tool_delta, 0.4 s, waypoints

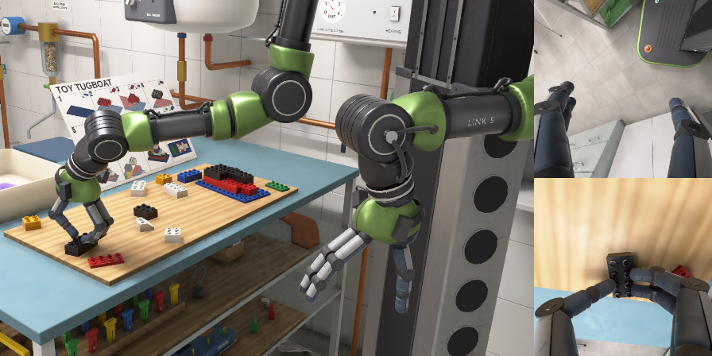R -348 495 1014, 1 100 0, 95 0 -33, 17, tips 0 -18 129, 12 17 131, -12 17 130. L 142 389 663, -27 96 -8, 92 28 27, 126, tips 0 75 145, 12 -74 147, -12 -74 147. Base. Camera 529, 2 32 95, 100 -5 0

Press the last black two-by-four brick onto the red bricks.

R500500503500500500483t500505498i500495499m500496499 L500500500 B500500500
